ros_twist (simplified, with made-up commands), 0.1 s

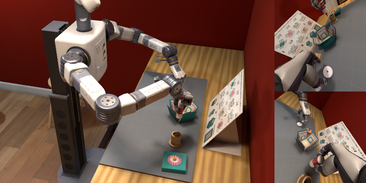R 578 -111 189, 0 2 -100, 50 86 1, 25, tips 15 26 124, 24 65 126, 6 66 125, -10 43 57, -21 41 52. L 511 243 81, 1 0 -100, -70 71 -1, 38, tips 15 -10 124, 15 -83 126, 6 -43 74, -10 -40 66, -21 -39 60. Base. Camera 676 -1386 1123, -20 81 -55, 97 25 1

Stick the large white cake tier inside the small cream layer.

right_twist: {linear: {x: -0.011, y: -0.169, z: -0.052}, angular: {x: 0.00, y: 0.00, z: 0.00}}
right_gripper: {position: 0.009}
right_thumb: {thumb_x: 0.000, thumb_y: 0.000, thumb_z: 0.000}
right_index: {index_x: 0.000, index_y: 0.000, index_z: 0.000}
right_middle: {middle_x: 0.000, middle_y: 0.000, middle_z: 0.000}
right_ring: {ring_x: 0.000, ring_y: 0.000, ring_z: 0.000}
right_little: {little_x: 0.000, little_y: 0.000, little_z: 0.000}
left_twist: {linear: {x: -0.006, y: -0.007, z: -0.030}, angular: {x: 0.00, y: 0.00, z: 0.00}}
left_gripper: {position: 0.037}
left_thumb: {thumb_x: 0.000, thumb_y: 0.000, thumb_z: 0.000}
left_index: {index_x: 0.000, index_y: 0.000, index_z: 0.000}
left_middle: {middle_x: 0.000, middle_y: 0.000, middle_z: 0.000}
left_ring: {ring_x: 0.000, ring_y: 0.000, ring_z: 0.000}
left_little: {little_x: 0.000, little_y: 0.000, little_z: 0.000}
cmd_vel: {linear: {x: 0.000, y: 0.000}, angular: {z: 0.00}}
